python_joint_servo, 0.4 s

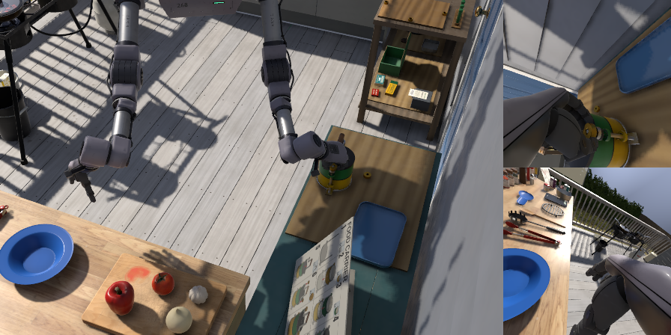R joints 53 6 33 -20 -109 142, 577 -420 261, 13 -3 -99, -84 -53 -9, 96, tips 15 -12 123, 26 105 124, 5 106 125, -16 106 122, -40 102 103. L joints 32 1 44 -40 -98 85, 484 398 151, -40 6 -91, 0 -100 -6, 21, tips 15 -29 124, 22 -66 125, 5 -65 125, -11 -40 63, -27 -38 57. Torso joints 708. Base. Camera 1771 -81 1500, -70 10 -71, 14 99 1
right.servo_j([0.920, 0.106, 0.583, -0.347, -1.896, 2.473])
right.gripper.move(0.096)
right.move_thumb(0.015, -0.012, 0.123)
right.move_index(0.026, 0.105, 0.124)
right.move_middle(0.005, 0.106, 0.125)
right.move_ring(-0.016, 0.106, 0.122)
right.move_little(-0.040, 0.102, 0.103)
left.servo_j([0.559, 0.020, 0.760, -0.700, -1.704, 1.475])
left.gripper.move(0.021)
left.move_thumb(0.015, -0.029, 0.124)
left.move_index(0.022, -0.066, 0.125)
left.move_middle(0.005, -0.065, 0.125)
left.move_ring(-0.011, -0.040, 0.063)
left.move_little(-0.027, -0.038, 0.057)
torso.move(0.708)
base.move(0.000, 0.000, 0.000)

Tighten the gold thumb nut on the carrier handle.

left.servo_j([0.165, 0.013, 1.332, -0.769, -1.228, 0.738])
left.gripper.move(0.006)
left.move_thumb(0.016, -0.045, 0.120)
left.move_index(0.022, -0.060, 0.124)
left.move_middle(0.005, -0.057, 0.122)
left.move_ring(-0.011, -0.041, 0.058)
left.move_little(-0.027, -0.038, 0.054)
